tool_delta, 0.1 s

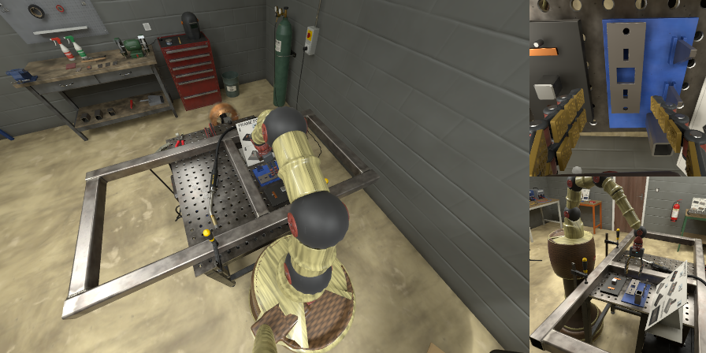R 40 843 675, 24 97 10, -45 2 89, 80. Base. Camera 977, 0 81 59, 100 0 0

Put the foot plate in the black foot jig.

R504506523500500501501 B500500500
